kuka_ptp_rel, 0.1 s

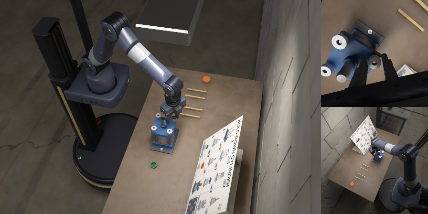R joints 23 39 77 0 65 16, 516 -191 145, -1 -1 -100, 63 78 -1, 32. Torso joints 532. Base. Camera 755 -1036 1345, -21 58 -78, 96 27 -5

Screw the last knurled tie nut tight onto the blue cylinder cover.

PTP_REL {A1 -0.22, A2 -0.10, A3 0.19, A4 -0.49, A5 -0.27, A6 -11.25}
